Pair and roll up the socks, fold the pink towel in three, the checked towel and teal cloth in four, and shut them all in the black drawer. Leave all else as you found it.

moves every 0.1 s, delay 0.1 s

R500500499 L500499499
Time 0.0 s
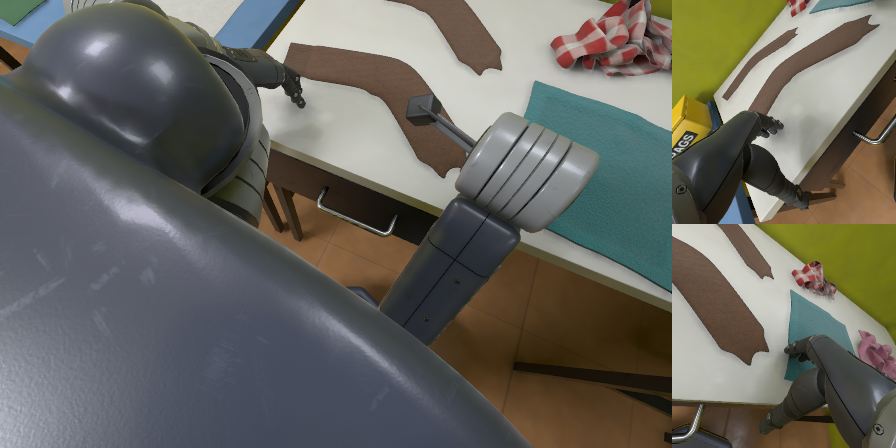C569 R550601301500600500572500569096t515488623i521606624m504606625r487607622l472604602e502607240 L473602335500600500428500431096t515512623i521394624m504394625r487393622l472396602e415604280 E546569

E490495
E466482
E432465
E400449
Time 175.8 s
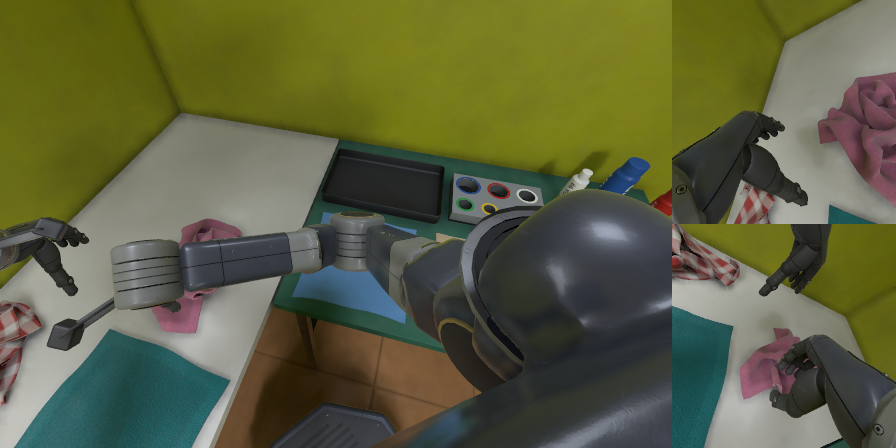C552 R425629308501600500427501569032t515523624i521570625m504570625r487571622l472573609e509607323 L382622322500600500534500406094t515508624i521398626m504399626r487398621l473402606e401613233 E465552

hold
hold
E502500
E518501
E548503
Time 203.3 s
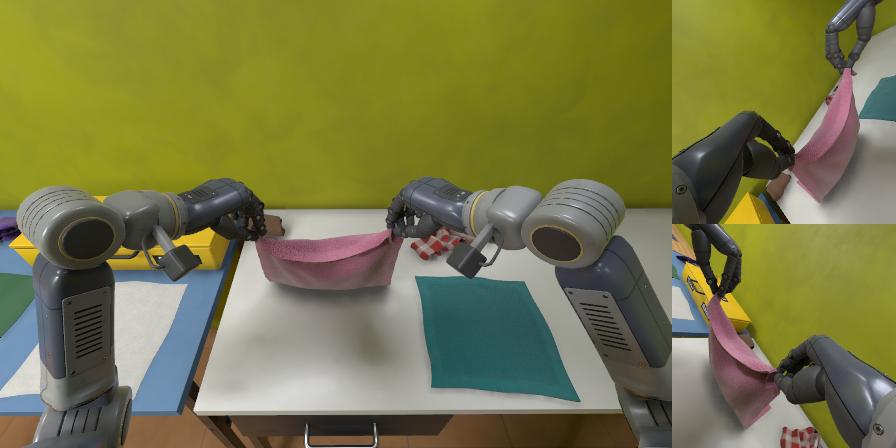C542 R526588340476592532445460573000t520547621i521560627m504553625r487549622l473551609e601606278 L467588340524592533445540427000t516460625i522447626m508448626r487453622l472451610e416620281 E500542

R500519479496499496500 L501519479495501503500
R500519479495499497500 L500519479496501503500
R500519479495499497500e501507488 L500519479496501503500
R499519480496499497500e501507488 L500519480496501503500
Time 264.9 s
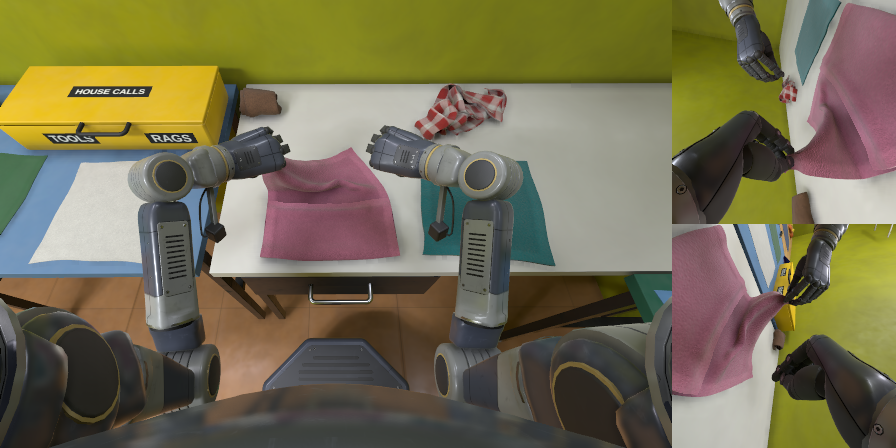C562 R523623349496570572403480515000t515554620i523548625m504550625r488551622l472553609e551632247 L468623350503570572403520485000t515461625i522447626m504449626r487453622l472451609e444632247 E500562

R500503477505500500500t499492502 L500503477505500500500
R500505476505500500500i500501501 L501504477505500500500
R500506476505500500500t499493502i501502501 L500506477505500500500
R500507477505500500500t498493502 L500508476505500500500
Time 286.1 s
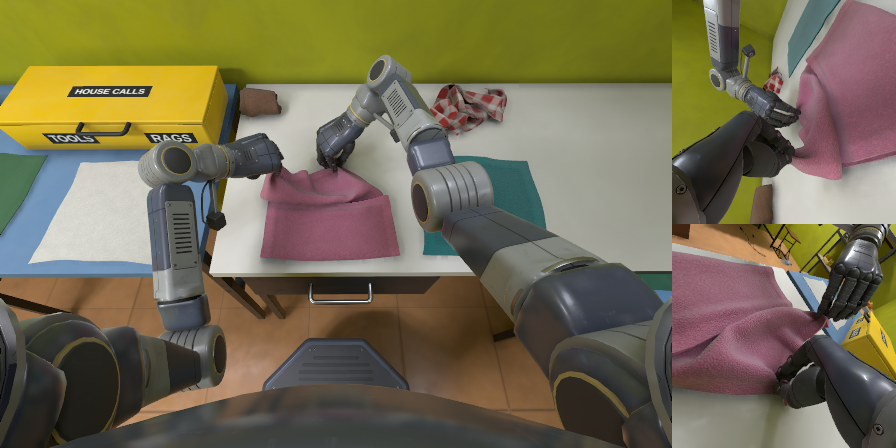C562 R499652370493600506411496455000t514535625i522550625m506552626r487547622l473549609e541595310 L464637356504586551405519475000t514455623i523447627m504456623r487453622l472451609e443631259 E500562

Ri496476487m500484492
hold
Rt507543477
hold
Ri496475487
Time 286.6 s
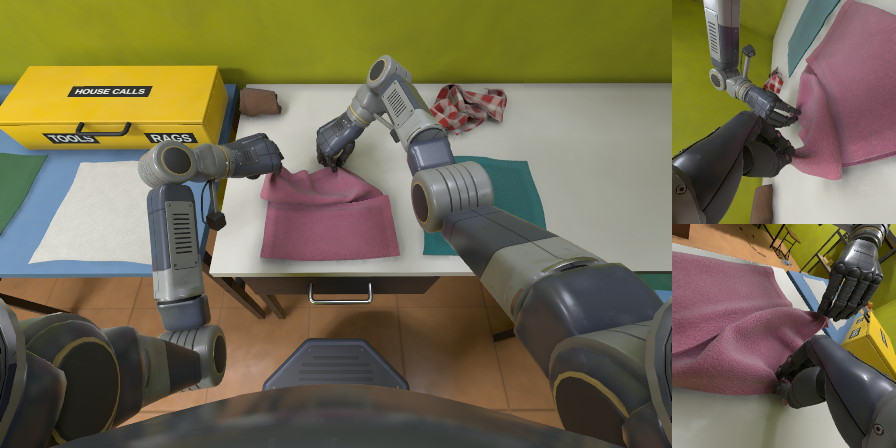C562 R499652370493600506411496455000t514536624i522550626m502550626r487547622l473549609e540595310 L464637356504586551405519475000t514455623i523447627m504456623r487453622l472451609e443631259 E500562

hold
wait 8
R502502496500501500500
R503499495501502500500
R505495495502504500500
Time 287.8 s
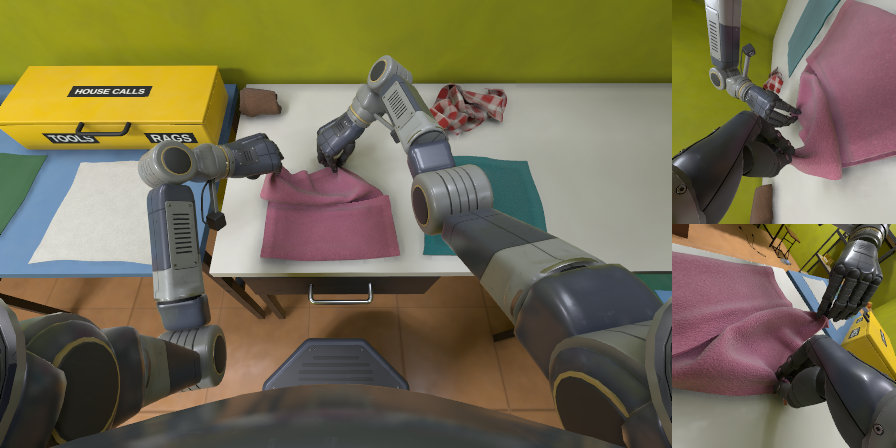C562 R499652370493600507410496456000t514536625i522550626m502550626r487547622l473549609e541598308 L464637356504586551405519475000t514455623i523447627m504456623r487453622l472451609e443631259 E500562

R506491494503505500500
R507489494504506500500
R507489494504506500500
R506489495503505500500
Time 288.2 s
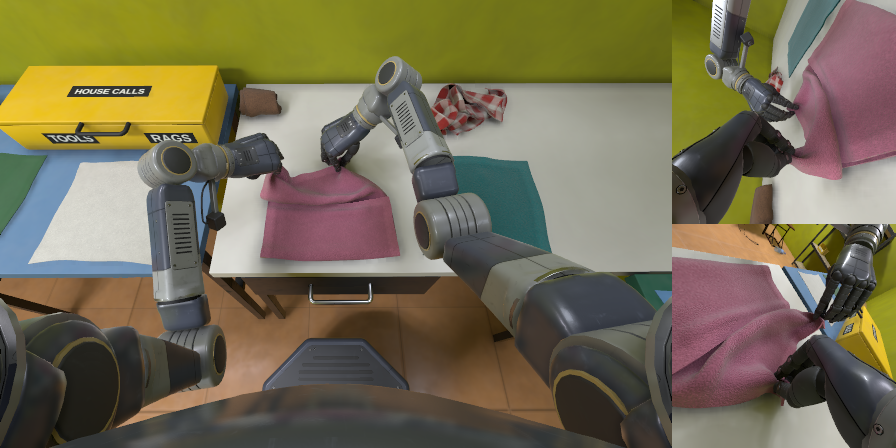C562 R502649368493599512407498463000t514536625i522550626m502550626r487547622l473549609e543605303 L464637356504586551405519475000t514455623i523447627m504456623r487453622l472451609e443631259 E500562

R504491496502505500500
R503494497502504500500
R502496497
R501497498
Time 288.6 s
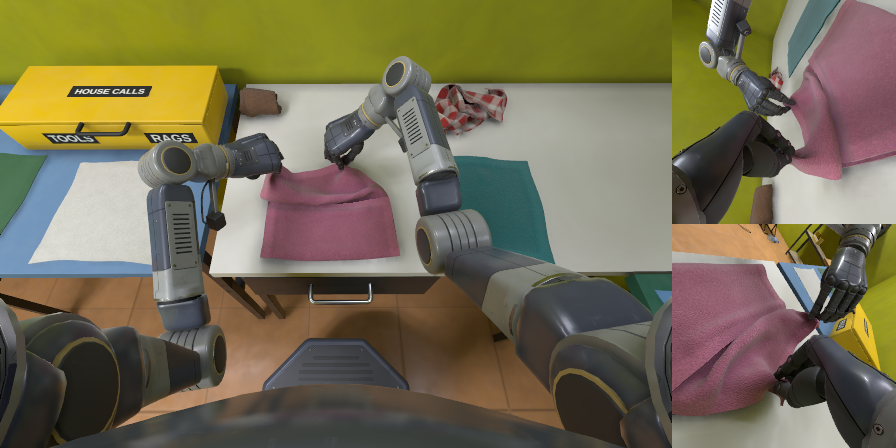C562 R503645367494599516405500469000t514536625i522550626m502550626r487547622l473549609e544610298 L464637356504586551405519475000t514455623i523447627m504456623r487453622l472451609e443631259 E500562

hold
hold
R503497499501502500500 L501499503499500500500
R507494498502505501500 L503498507
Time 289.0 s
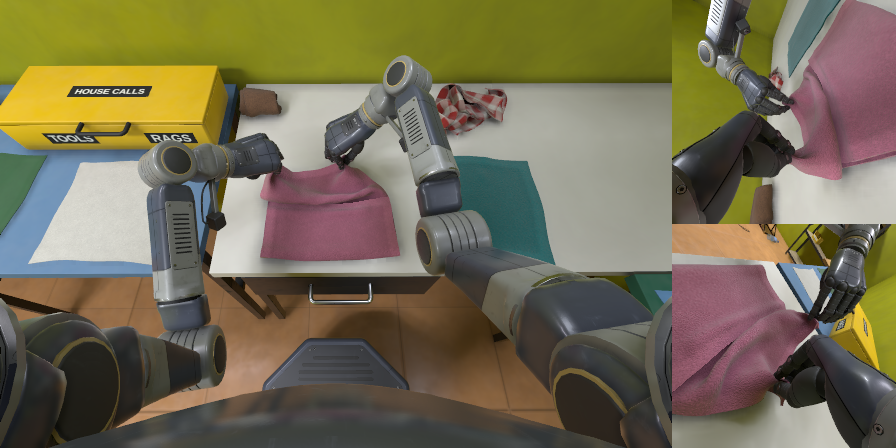C562 R504645367495599516405500470000t514536625i522550626m502550626r487547622l473549609e544610298 L464637356504586551405519475000t514455623i523447627m504456623r487453622l472451609e443631260 E500562

R511491498504508502500 L505496510498501501500
R513489498505510502500 L506495512498502501500
R513489498505511502500 L506494512498502501500
R513489497505511503500 L505495511498501501500
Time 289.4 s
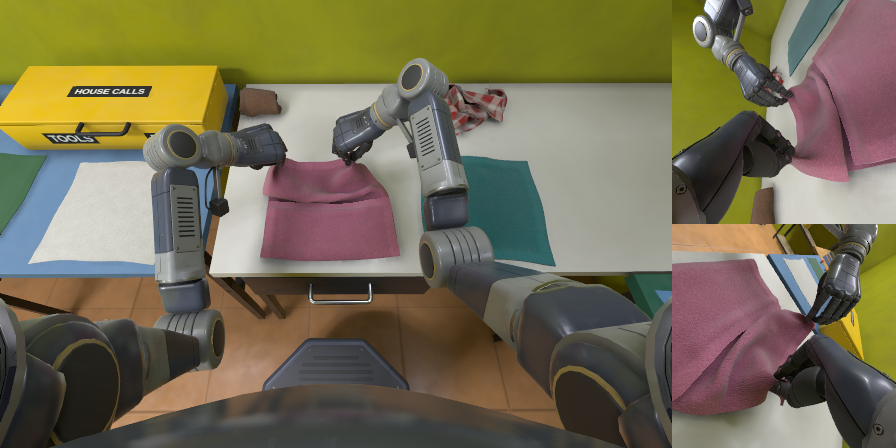C562 R509640367494597523401498483000t514536624i522550626m502550626r487547622l473549609e546616292 L467635362503588548404517476000t514455623i523447627m504456623r487453622l472451609e441629267 E500562

R512489497505510503500 L504495509498501501500
R511489497505510502500 L505494506497502500500
R509490496505511502500 L504494505497502500500
R508490496505511503500 L504494504498501501500
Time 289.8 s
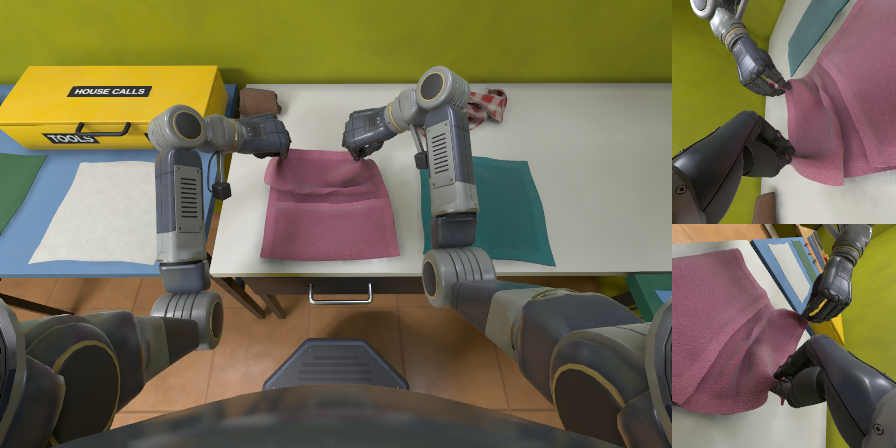C562 R514636366495595532400495499000t514536624i522550626m502550626r487547622l473549609e548621285 L468633365504590544404515478000t514455623i523447627m504456623r487453622l472451609e441627274 E500562

R506490496505510503500 L503494502498501501500
R504491496506510502500 L502494500
R503492495507507502500 L501494498503501500500
R502492494507504502500 L501494496506501500500
